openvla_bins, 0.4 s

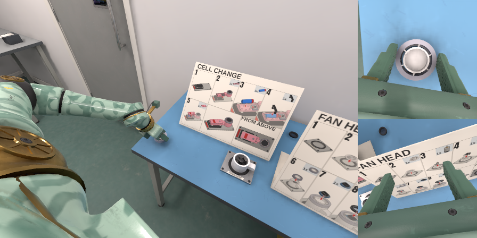R 510 19 329, 29 39 87, 77 44 -45, 74. L -79 68 717, 33 40 85, 72 48 -50, 58. Base. Head 40 44. Camera 584, 0 -72 -69

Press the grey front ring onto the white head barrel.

128 128 128 128 128 128 172 181 129 99 130 168 167 104 128 128 128 128 128
